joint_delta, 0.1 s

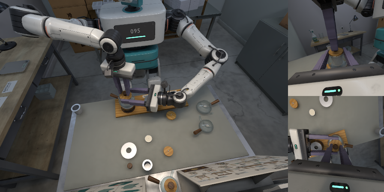R joints 124 28 -109 107 -62 80 96, 398 -92 159, 0 0 -100, -42 -91 0, 29. L joints 70 32 -87 87 -19 53 -96, 399 -89 130, -34 -93 -12, -94 35 0, 59. Torso joints 226. Base. Camera 815 -30 648, -61 5 -79, 13 99 -4

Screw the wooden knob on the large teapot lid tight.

R471508534500479524248500 L500500500499500500500495 B500500500
